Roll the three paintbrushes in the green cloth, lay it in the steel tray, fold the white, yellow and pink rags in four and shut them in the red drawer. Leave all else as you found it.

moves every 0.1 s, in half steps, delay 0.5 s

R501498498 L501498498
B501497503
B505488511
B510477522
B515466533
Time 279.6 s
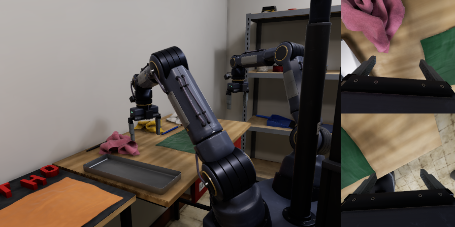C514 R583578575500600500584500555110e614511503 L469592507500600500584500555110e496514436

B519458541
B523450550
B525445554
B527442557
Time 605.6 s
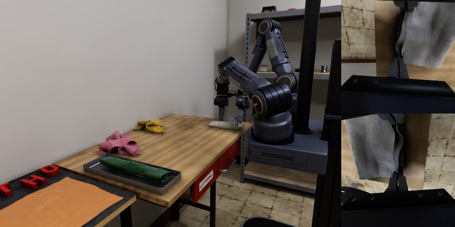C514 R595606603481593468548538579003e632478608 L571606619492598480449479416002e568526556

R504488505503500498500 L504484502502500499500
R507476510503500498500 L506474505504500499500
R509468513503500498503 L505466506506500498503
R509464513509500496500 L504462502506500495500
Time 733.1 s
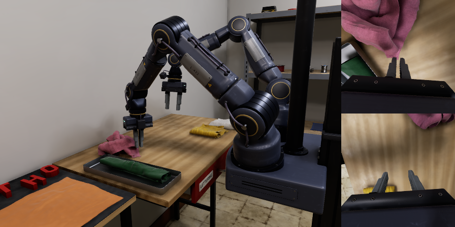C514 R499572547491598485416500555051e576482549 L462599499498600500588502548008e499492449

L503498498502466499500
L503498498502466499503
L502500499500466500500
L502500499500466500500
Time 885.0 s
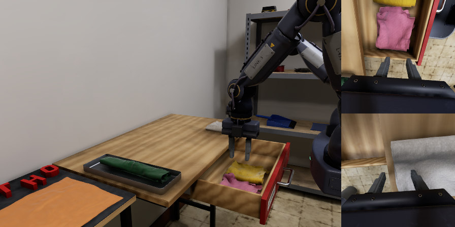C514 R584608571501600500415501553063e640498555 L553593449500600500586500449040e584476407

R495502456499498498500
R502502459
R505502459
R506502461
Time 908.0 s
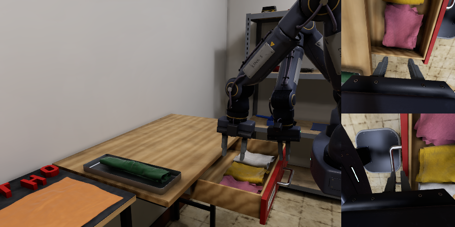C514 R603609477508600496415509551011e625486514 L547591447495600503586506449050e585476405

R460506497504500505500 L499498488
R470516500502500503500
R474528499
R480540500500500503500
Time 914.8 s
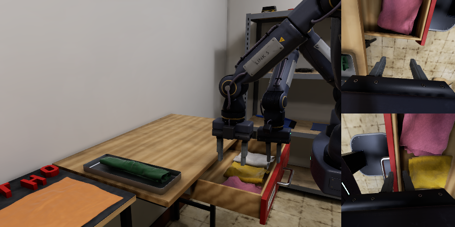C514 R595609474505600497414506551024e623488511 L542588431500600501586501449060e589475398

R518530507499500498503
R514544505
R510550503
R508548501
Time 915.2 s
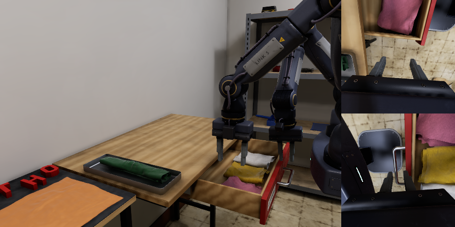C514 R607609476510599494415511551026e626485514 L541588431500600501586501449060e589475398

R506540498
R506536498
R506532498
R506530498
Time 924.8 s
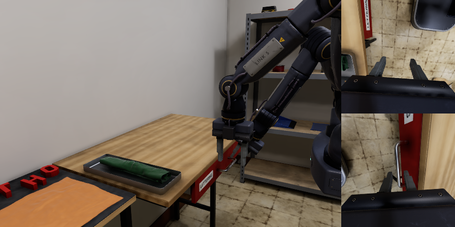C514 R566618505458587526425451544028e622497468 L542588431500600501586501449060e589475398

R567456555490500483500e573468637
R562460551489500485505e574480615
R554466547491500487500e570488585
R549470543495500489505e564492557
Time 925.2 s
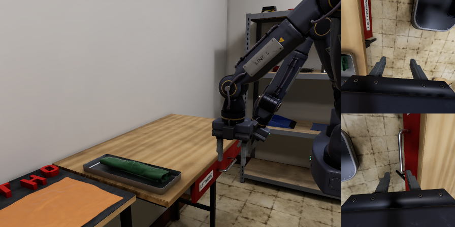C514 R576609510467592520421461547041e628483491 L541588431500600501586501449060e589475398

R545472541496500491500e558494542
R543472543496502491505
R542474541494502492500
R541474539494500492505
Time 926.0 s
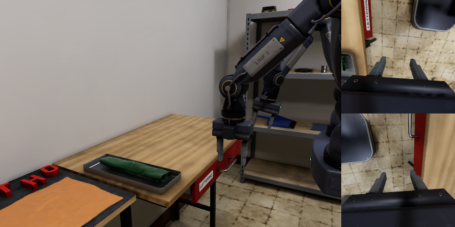C514 R600592531485598509416482551060e658473531 L542588431500600501586501449060e589475398

R519492523
R508498507500500497500
hold
R500498500
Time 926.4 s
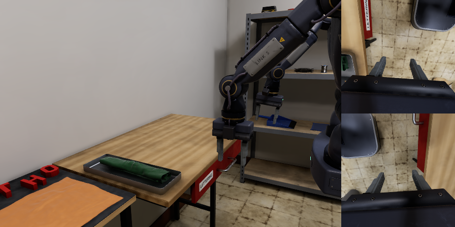C514 R608588540491599505415490551070e668473535 L542588431500600501586501449060e589475398

hold
hold
R502500499
hold
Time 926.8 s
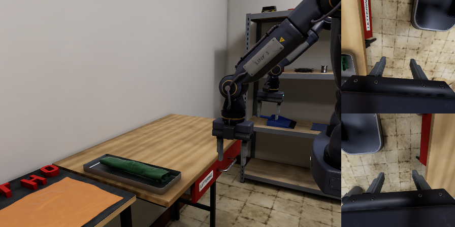C514 R612586545495600503414495551070e671473536 L542588431500600501586501449060e589475398

hold
hold
hold
hold
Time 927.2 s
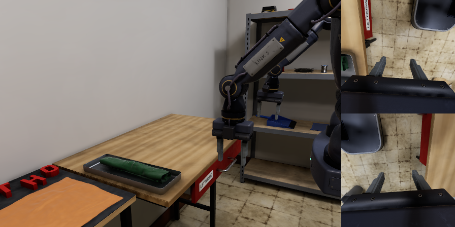C514 R612586545496600503414495552070e671473536 L542588431500600501586501449060e589475398

hold
hold
hold
hold
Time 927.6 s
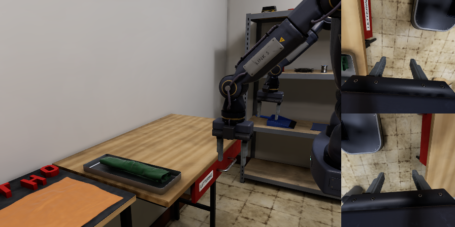C514 R612586545496600503414495552070e671473536 L542588431500600501586501449060e589475398

done
